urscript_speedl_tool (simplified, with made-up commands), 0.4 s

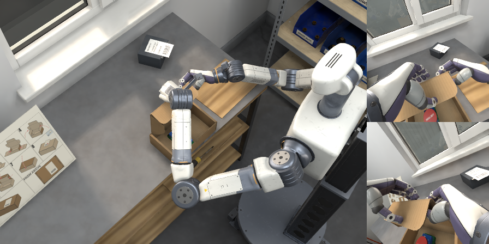R 21 1546 1017, -64 34 -69, -74 -5 67, 3, tips 16 39 123, 21 57 125, 5 57 124, -13 57 122, -28 56 109. L 3 1511 977, 29 92 24, 70 -4 -71, 59, tips 15 -9 124, 20 -83 125, 4 -83 125, -13 -84 121, -28 -85 109. Base. Camera 2538, 1 87 49, 100 -1 0

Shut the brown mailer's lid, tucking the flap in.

right: speedl(in_tool([0.000, -0.022, -0.006, 0.30, 0.00, -0.12]), a=5)
right: rq_move(234)
right: set_thumb([-0.001, -0.031, 0.009])
right: set_index([-0.002, 0.024, 0.006])
right: set_middle([0.000, 0.016, 0.004])
right: set_ring([0.000, 0.012, 0.001])
right: set_little([-0.002, 0.011, 0.002])
left: speedl(in_tool([0.002, 0.005, 0.000, 0.02, -0.02, -0.03]), a=5)
left: rq_move(141)
left: set_thumb([0.001, -0.008, 0.001])
left: set_index([0.000, 0.000, 0.000])
left: set_middle([0.000, 0.000, 0.000])
left: set_ring([0.000, 0.000, 0.000])
left: set_little([0.000, 0.000, 0.000])
set_base([0.000, 0.000, 0.000])
